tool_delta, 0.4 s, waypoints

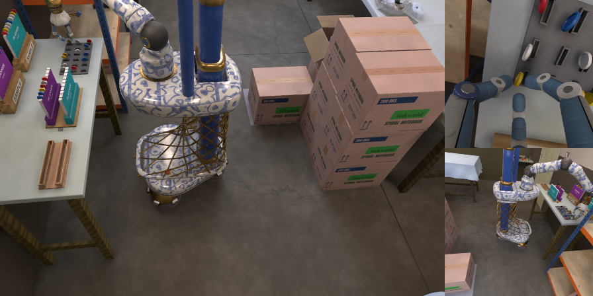R -727 1106 1479, 1 100 0, -14 0 -99, 21, tips 0 -18 147, 16 9 146, -16 9 147. Base. Camera 1915, 4 80 59, 100 -6 0

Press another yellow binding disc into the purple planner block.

R500500513500500500499t500500500i500499500m500500500 B500500500
